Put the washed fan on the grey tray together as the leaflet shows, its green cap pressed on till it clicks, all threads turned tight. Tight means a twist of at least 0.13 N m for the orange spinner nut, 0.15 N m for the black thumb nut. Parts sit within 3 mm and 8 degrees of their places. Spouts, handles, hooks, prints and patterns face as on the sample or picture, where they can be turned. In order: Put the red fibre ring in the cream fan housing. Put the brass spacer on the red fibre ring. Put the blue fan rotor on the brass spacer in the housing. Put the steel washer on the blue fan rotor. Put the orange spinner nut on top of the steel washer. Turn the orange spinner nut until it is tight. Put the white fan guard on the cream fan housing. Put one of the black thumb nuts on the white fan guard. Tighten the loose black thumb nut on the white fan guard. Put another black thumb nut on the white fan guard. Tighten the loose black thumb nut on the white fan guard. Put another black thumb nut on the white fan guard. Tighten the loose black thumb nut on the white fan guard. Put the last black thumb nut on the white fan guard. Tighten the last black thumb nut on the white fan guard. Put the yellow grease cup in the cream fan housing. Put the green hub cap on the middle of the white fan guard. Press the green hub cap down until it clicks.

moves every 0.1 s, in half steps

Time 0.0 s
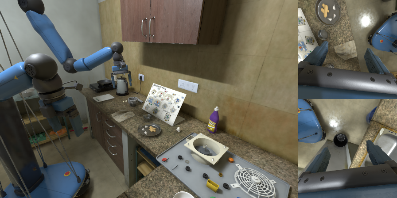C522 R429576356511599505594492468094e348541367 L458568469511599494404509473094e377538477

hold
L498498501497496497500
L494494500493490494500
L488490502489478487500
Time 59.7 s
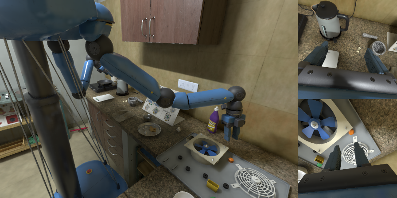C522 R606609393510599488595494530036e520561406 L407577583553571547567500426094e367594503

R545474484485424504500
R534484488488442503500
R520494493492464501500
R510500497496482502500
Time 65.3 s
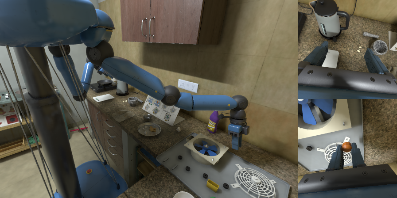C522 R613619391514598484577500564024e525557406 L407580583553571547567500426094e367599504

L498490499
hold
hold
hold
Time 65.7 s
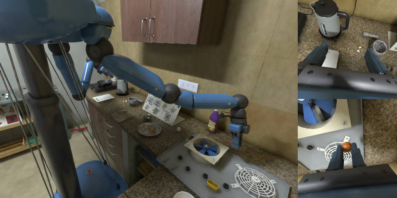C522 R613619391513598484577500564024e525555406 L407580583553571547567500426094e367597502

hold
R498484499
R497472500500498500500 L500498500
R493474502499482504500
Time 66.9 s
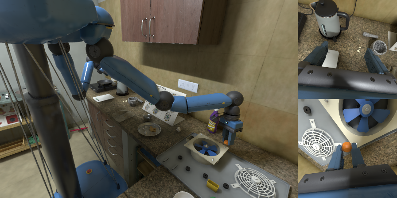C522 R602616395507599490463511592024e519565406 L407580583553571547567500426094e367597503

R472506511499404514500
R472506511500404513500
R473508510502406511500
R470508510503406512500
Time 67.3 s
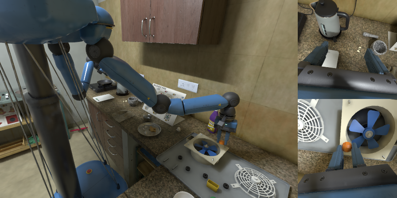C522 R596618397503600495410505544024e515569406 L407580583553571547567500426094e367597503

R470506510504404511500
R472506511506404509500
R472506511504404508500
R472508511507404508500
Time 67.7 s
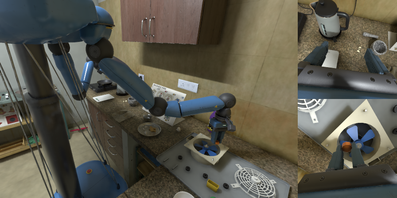C522 R589619400498600498404498473024e512573406 L407580583553571547567500426094e367597503

R472508511507404508500
R470508510510406507500
R472510511511406508500
R471512508513412512500
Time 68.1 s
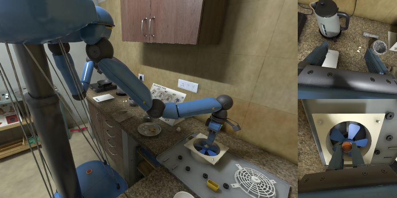C522 R583621402491600503445497417024e509575406 L407580583553571547567500426094e367597503

R474514508515422514500
R481512506512448514500
R489508504506474512500
R496504502501490508500
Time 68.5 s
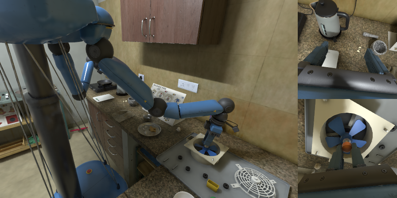C522 R579624403480598505475500403024e511574406 L407580583553571547567500426094e367597503

hold
hold
hold
R501502498
R501508498
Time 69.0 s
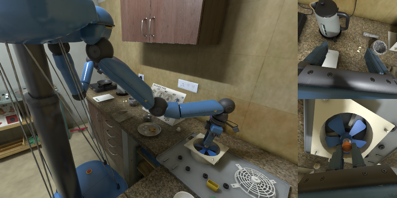C522 R579624403480598505476500403024e512573406 L407580583553571547567500426094e367597503

R501508498
R500508500
hold
hold
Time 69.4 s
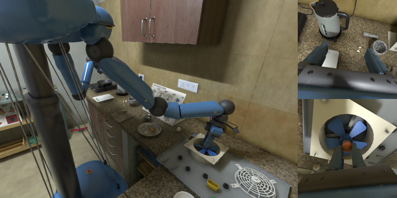C522 R580626403480598505476500403024e512573406 L407580583553571547567500426094e367597503

hold
hold
R500502500
R500506500
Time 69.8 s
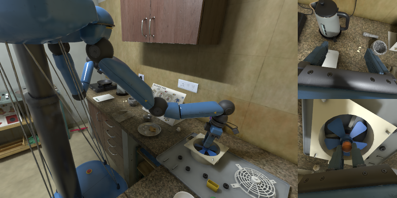C522 R580626403480598505476500403024e512573406 L407580583553571547567500426094e367597503

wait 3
R500500500
hold
R500502500
hold
hold
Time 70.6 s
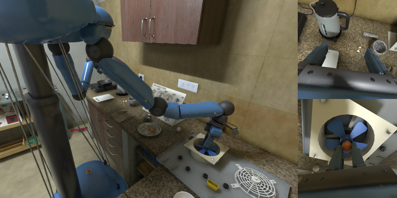C522 R580627403480598505476500403024e512573406 L407580583553570547567500426094e367597503

R500502500500512500500
R500502500500524500500
R500502500500532500500
R500502500500534500500
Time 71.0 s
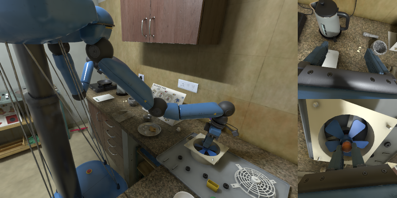C522 R580627403481598509458500409024e511573406 L407580583553571547567500426094e367597502

R502502501500536500500
R502502501500536500500
R502502501500536500500
R500502500500536500500
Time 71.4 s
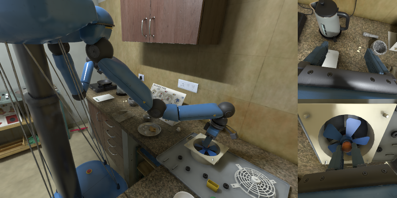C522 R580627404484598514435500424024e510574404 L407580583553571547567500426094e367597503

R500502500500534500500
R502502501500534500500
R502502501500536500500
R500502500500536500500
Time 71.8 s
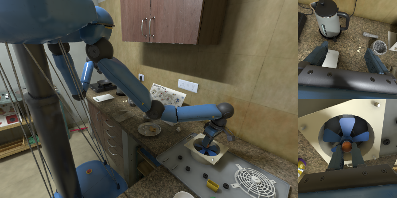C522 R580627404488598517417500444024e508576404 L407580583553571547567500426094e367597503

R500502500500532500500
R500502500500528500500
R500502500500516500500
hold
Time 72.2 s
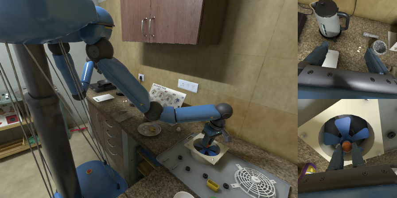C522 R580627404491598519409500458024e507578403 L407580583553571547567500426094e367597503

hold
R500502500500500500509
hold
hold
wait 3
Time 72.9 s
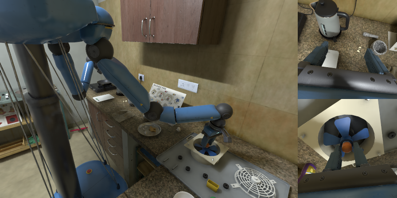C522 R580627404491598519409500458033e507578403 L407580583553571547567500426094e367597503

R500498497497488498500
R498498496490466493500
R501498496486450489500
R502498497486446489500
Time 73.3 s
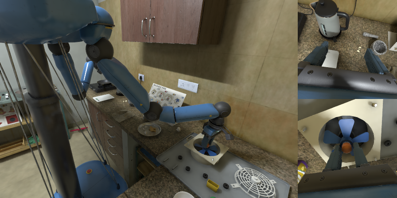C522 R580627403492599511421501439033e506578405 L407580583553571547567500426094e367597503

R502500497487444488500
R502502497488444486500
R501500498491458488488
R501498498495480494500
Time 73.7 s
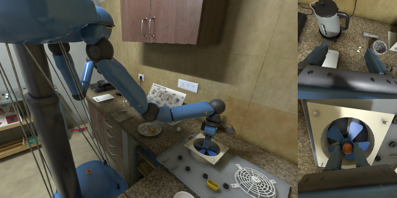C522 R581627403500600501450501414033e502581408 L407580583553571547567500426094e367597503

R500500497498496499500
R500500500
hold
hold
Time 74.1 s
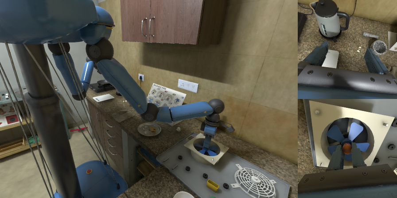C522 R581627403500600500451500413024e502582408 L407580583553571547567500426094e367597503

R500500500500520500500
R500500500500558500500
R500500500500588500500
R500500500500602500500
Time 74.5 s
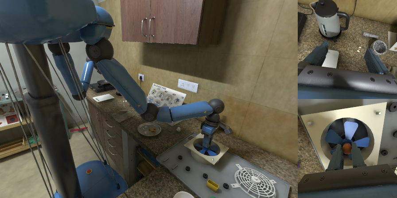C522 R581627403500600500422500437024e502582408 L407580583553571547567500426094e367597503

R500500500500606500500
R500500500500608500500
R500500500500608500500
R498500499500610500500
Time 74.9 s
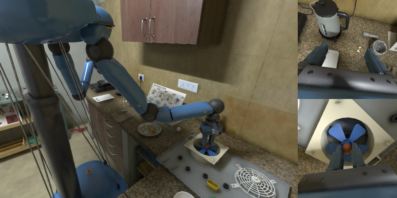C522 R581627403500600500401500514024e502582408 L407580583553571547567500426094e367597503

R498500499501610498500
R498500499501608498500
R500500500500608500500
R500500500500610500500
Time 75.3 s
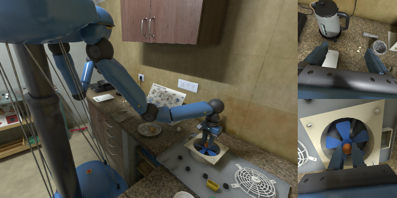C522 R581627403500600500443500582024e502582408 L407580583553571547567500426094e367597503

R500500500500610500500
R500500500502608501500
R498500499502608501500
R498500499500610500500
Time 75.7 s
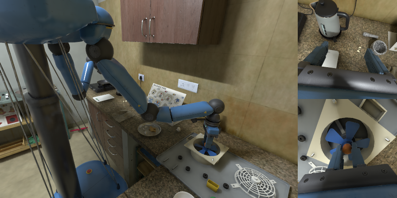C522 R581627403500600500522500598024e502582408 L407580583553571547567500426094e367597503

R498500499500610500500
R500500500500610500500
R500500500500610500500
R500500500501608498500
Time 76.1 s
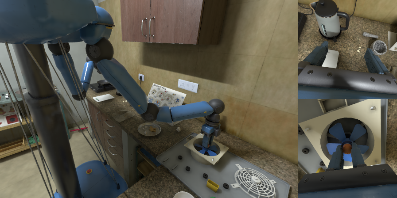C522 R581627403500600500587500549024e502581408 L407580583553571547567500426094e367597503

R500500500501608498500
R500500500500610500500
R500500500500610500500
R500500500500608500500
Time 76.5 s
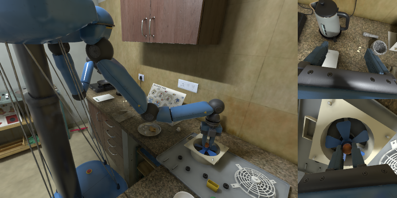C522 R581627403500600500595500469024e502582408 L407580583553571547567500426094e367597503

R500500500500608500500
R500500500500608500500
R500500500500604500500
R500500500500598500500
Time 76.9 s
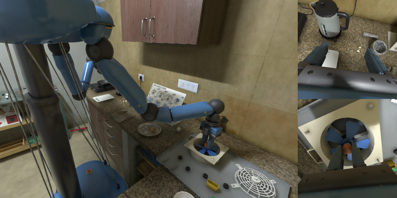C522 R581627403500600500544500410024e502582408 L407580583553571547567500426094e367597503

R500500500500572500500
R500500500500534500500
hold
hold
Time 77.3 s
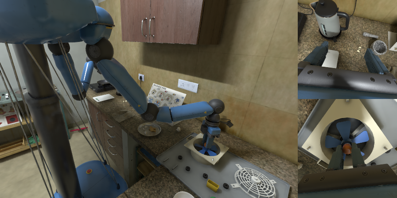C522 R581627403500600500512500401024e502582408 L407580583553571547567500426094e367597503

R500500500500500500510
R500500500500500500509
hold
hold
R500500500500494500500
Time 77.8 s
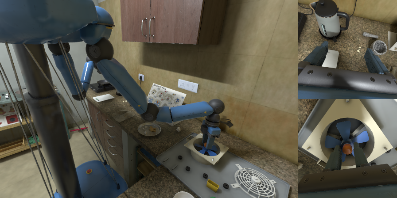C522 R581628403500600500512500401033e502582408 L407580583553571547567500426094e367597503

R500500500500462500500
R500498500500426500500
R500498500500404500500
R500500500500396500500
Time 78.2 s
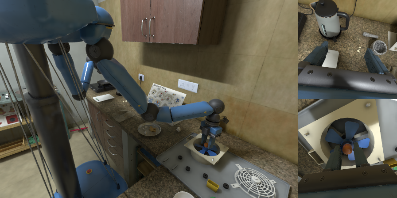C522 R581627403500600500556500417033e502582408 L407580583553571547567500426094e367597503

R500500500500392500500
R498500499500390500500
R498498499500390500500
R500498500500392500500
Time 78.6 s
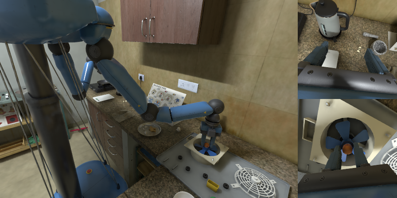C522 R581628403500600500599500486033e502582408 L407580583553571547567500426094e367597503

R500500500500392500500
R500500500500392500500
R500500500500390500500
R500498500500390500500
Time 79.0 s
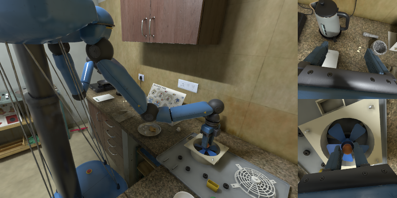C522 R581628403500600500578500563033e502582408 L407580583553571547567500426094e367597503

R500500500500392500500
R500500500500390500500
R498500499500390500500
R498498499500392500500
